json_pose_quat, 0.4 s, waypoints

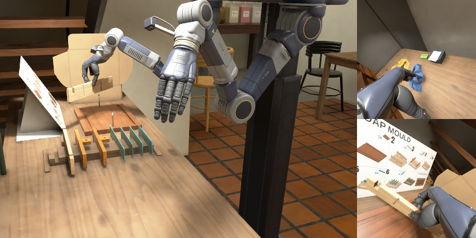R 392 -595 939, 1 -2 -100, 47 -88 2, 6, tips 16 37 124, 23 58 125, 8 58 125, -10 41 58, -20 38 54. L 553 197 1072, 9 -12 -99, -74 -67 2, 96, tips 15 12 123, 21 -106 124, 4 -106 125, -13 -107 122, -28 -104 102. Base. Camera 1014 843 1328, -58 -74 -34, -80 61 3
{"right": {"position": [0.392, -0.595, 0.939], "rotation": [0.011, 0.970, 0.241, 0.004], "gripper": 0.006, "thumb": [0.016, 0.037, 0.124], "index": [0.023, 0.058, 0.125], "middle": [0.008, 0.058, 0.125], "ring": [-0.010, 0.041, 0.058], "little": [-0.020, 0.038, 0.054]}, "left": {"position": [0.553, 0.197, 1.072], "rotation": [0.039, 0.913, -0.401, 0.067], "gripper": 0.096, "thumb": [0.015, 0.012, 0.123], "index": [0.021, -0.106, 0.124], "middle": [0.004, -0.106, 0.125], "ring": [-0.013, -0.107, 0.122], "little": [-0.028, -0.104, 0.102]}, "base": [0.000, 0.000, 0.000]}

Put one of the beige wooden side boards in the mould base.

{"right": {"position": [0.414, -0.599, 0.909], "rotation": [0.012, 0.890, 0.455, 0.002], "gripper": 0.000, "thumb": [0.019, 0.066, 0.110], "index": [0.021, 0.043, 0.118], "middle": [0.005, 0.042, 0.117], "ring": [-0.010, 0.041, 0.057], "little": [-0.019, 0.038, 0.054]}, "left": {"rotation": [0.039, 0.913, -0.401, 0.068]}}
